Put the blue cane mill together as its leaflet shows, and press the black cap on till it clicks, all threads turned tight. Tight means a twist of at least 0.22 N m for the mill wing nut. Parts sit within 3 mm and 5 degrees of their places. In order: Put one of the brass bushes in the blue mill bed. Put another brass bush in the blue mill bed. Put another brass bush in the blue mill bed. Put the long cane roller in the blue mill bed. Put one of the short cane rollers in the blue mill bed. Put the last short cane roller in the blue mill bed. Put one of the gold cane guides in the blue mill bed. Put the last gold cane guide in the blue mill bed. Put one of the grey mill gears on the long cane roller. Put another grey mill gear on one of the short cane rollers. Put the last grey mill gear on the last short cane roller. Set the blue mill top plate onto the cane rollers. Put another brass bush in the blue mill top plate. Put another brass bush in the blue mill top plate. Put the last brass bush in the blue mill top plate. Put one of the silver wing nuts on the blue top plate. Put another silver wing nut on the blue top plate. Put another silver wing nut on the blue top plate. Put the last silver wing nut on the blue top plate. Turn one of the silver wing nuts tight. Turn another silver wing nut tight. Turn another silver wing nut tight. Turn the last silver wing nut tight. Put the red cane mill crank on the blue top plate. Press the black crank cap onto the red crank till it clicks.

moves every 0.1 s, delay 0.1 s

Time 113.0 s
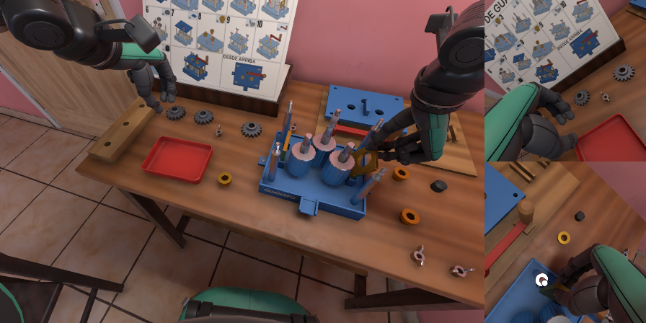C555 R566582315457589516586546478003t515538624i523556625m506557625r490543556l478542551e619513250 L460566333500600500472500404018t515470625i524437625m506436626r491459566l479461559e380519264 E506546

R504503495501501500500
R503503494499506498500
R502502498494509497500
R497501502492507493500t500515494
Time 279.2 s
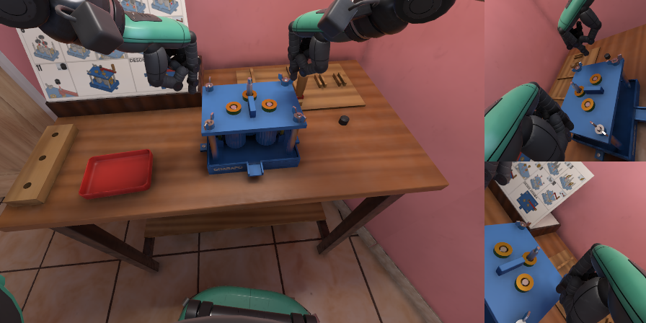C555 R525559342490598516447482583000t521544580i518546624m506543575r490540566l478539559e611509261 L477554327512598513431518430000t521456580i517452624m506457575r490460566l478461560e380521264 E506546

R507503473499502500500 Li500501500
R503502485i500499500
L499500500i500499501
Ri500501500
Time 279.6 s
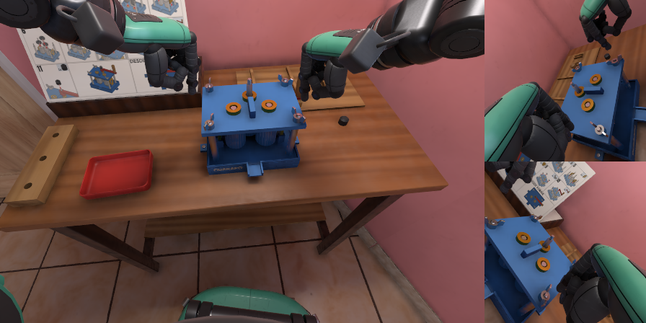C555 R529560328491598515450482585000t521544580i517548624m506543575r490540566l478539559e617511253 L477555327512598512431517430000t521456580i517452624m506457575r490460566l478461560e380521264 E506546

Ri500501500
hold
Ri500502501
Ri500502501
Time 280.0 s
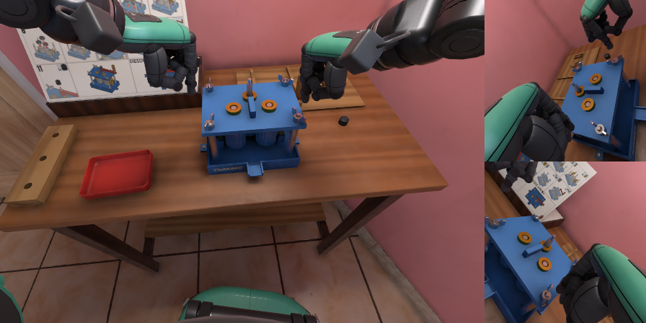C555 R529560328491598515450483585000t521544580i518546624m506543575r490540566l478539559e617511253 L476555327512598512431517430000t521456580i518453624m506457575r490460566l478461560e380521264 E506546

R500499499
hold
hold
R500500500
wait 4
R505508503
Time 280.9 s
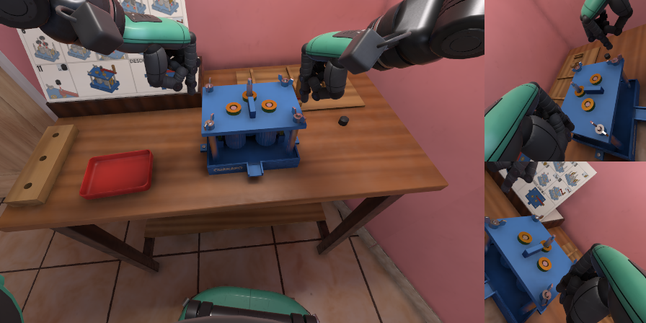C555 R529560328491599515450483585000t521544580i518547624m506543575r490540566l478539559e617511253 L476555327512598512431517430000t521456580i518453624m506457575r490460566l478461560e380521264 E506546

R510516505
R512519506500501500500
R509516504
R505515502
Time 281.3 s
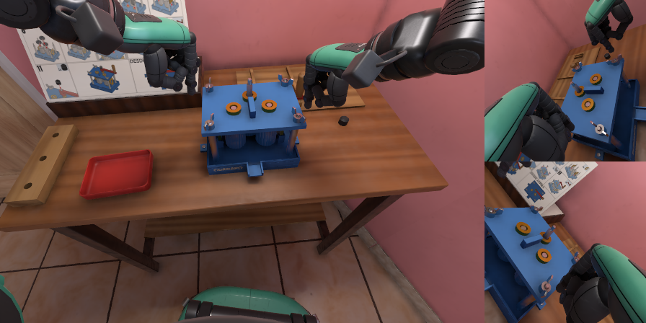C555 R532566329491599515450483585000t521544580i518547624m506543575r490540566l478539559e618514253 L476555327512598512431517430000t521456580i518453624m506457575r490460566l478461560e379521264 E506546

R501514500
R500509497
R500503493
R500499492
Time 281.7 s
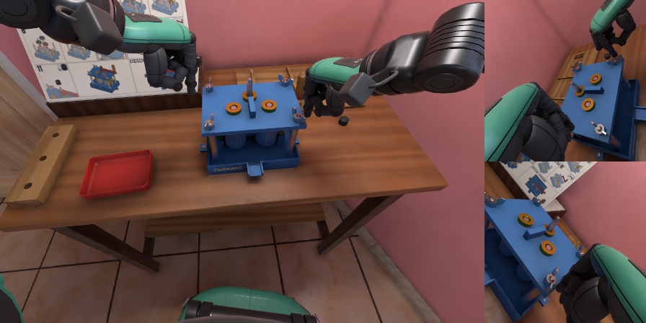C555 R533571329491599515450483585000t521544580i518547624m506543575r490540566l478539559e618516253 L476555327512598512431517430000t521456580i518453624m506457575r490460566l478461560e380521264 E506546

R499499493
R498500494
R498500495
R497500495
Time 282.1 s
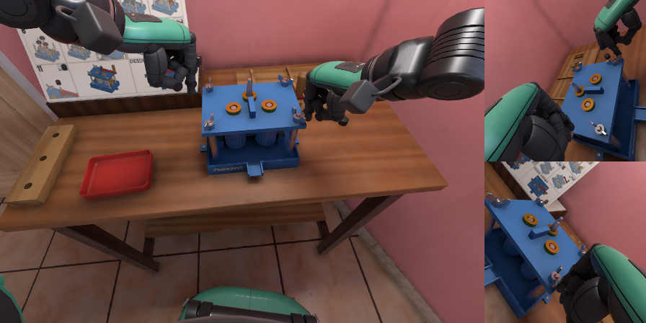C555 R533571326492599515450483585000t521544580i518547624m506543575r490540566l478539559e619516251 L476555327512598512431517430000t521456580i518453624m506457575r490460566l478461560e380521264 E506546

R496499495
R495499495i499500500
R494500495
R494500495
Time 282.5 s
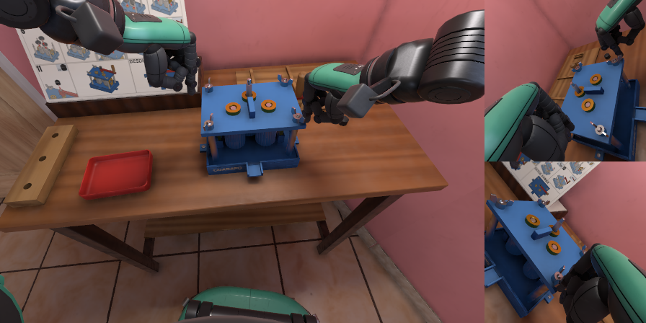C555 R531571325492598515451483585000t521544580i517549625m506543575r490540566l478539559e619516251 L476555327512599512431517430000t521456580i518453624m506457575r490460566l478461560e379521264 E506546

hold
hold
Ri500498499
hold
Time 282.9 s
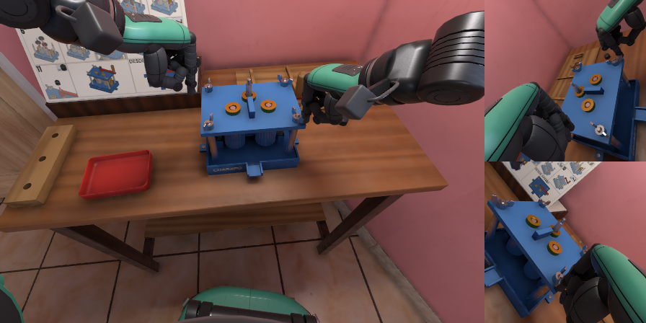C555 R531571324492598515451483585000t521544580i517549625m506543575r490540566l478539559e619516251 L476555327512599512431517430000t521456580i518453624m506457575r490460566l478461560e379521264 E506546

Ri500497499 Lt499500508i499490503m500500504
Lt498507528i498471505m499498520
Lt496530542i501456503m499477542l501500500
Lt495553532i506456498m500445543
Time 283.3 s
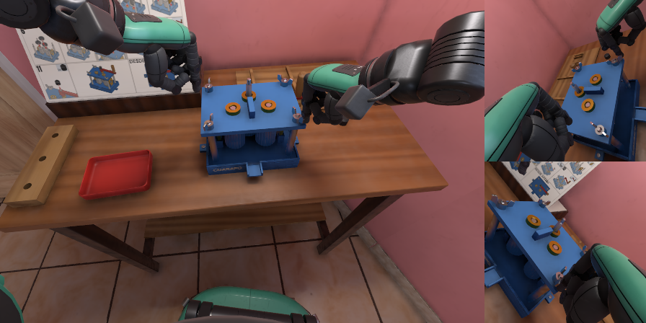C555 R531571324492598515451483585000t521544580i517549625m506543575r490540566l478539559e619516251 L476555327512599512431517430000t520456591i516441627m505457582r490460566l478461560e379521264 E506546

Lt496547514i505474497m501448527
Lt498526501i505484496m501465507
Lt500510498m501483500
Ri501496499
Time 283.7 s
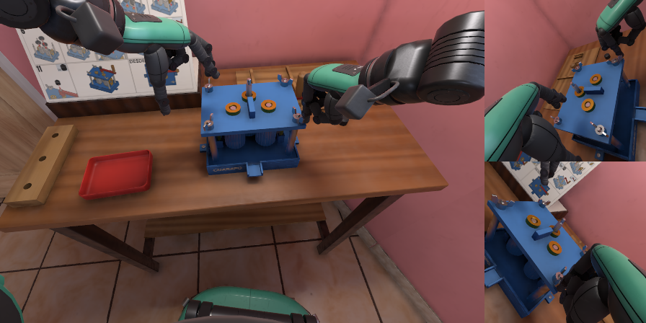C555 R531571324492598515451483585000t521544580i517549625m506543575r490540566l478539559e619516251 L476555327512599512431517430096t515510624i522398625m506400626r490460566l478461560e379521264 E506546

Lt500502499
hold
hold
R499496499 L506488505500496500500t500489502i500505501m500505500
R502492501 L514479513499492501500t500484502i500510501m500510500
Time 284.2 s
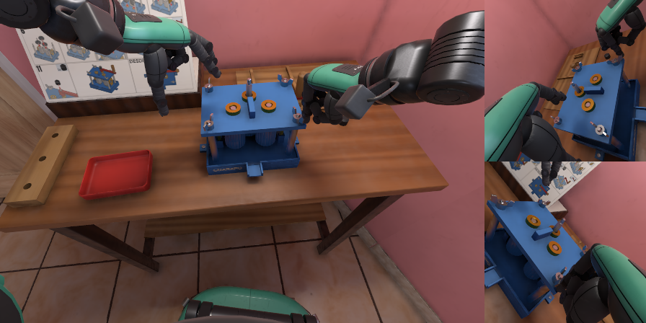C555 R531571325492598515451483585000t521544580i517548625m506543575r490540566l478539559e619516251 L476555327512599512431517430096t515512623i523396625m506394625r490460566l478461560e379521264 E506546

R502484501 L525479524497487502500t500484501i500510500m500512500
R503478501 L534488532496484503500t500488500m500512500e540473545
R511476500499505499500 L540496538496482503500t500489500i501506499m500512500
R522478499497510499500i499501500 L541502541497481503500t500487500i501510500m500512500
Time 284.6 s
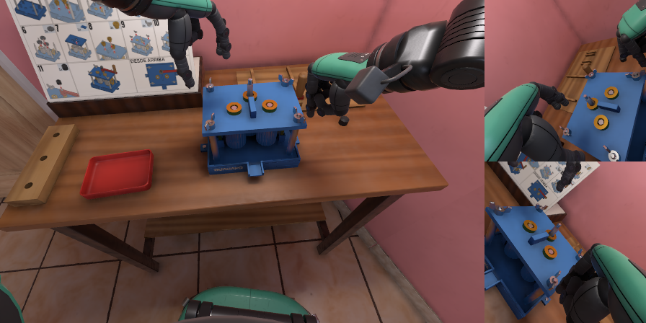C555 R532565325492599515450483585000t521544580i518545624m506543575r490540566l478539559e620515250 L486548336508599510443513419071t515494624i523408626m506407625r490460566l478461560e390514278 E506546

R533486496496515498500i499502501e507496481 L541508540497482502500t500486500i500511500m500512500
R542495496495518498500i500502501 L541511539497483502500i500511500m500512500
R547504495494520498500 L540514539497483502500t500498500i500511500m500511500
R549509495494520498500i500502501 L539517539497483501500t500498500i500505500m500505500e563500524
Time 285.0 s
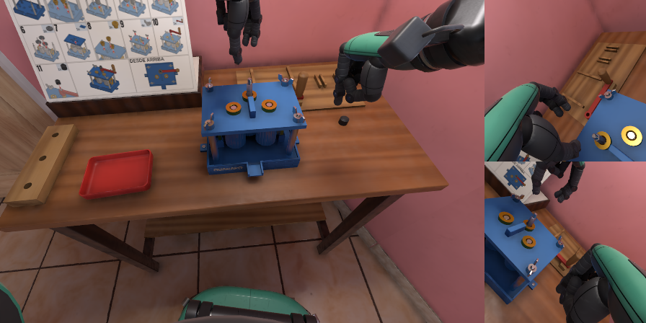C555 R545559324496599512467488594000t521544580i517546624m506543575r490540566l478539559e622514243 L502550352502600506464506407042t515479625i524421626m506423626r490460566l478461560e413508294 E506546

R548512495494519498500 L538521539497483501500t500502500i500503500m500501500e563505518
R546513496495519499500 L537524537497483501500t500496499i500503499m500502499r500500499l501500499e567510514
R539514497495517499500 L535530535496483501500t500499500i500503500m500502500r500499500l501500500e569518509
R530512498496514499500 L532534533497483500500t500497500i500502500m500502500e568524503
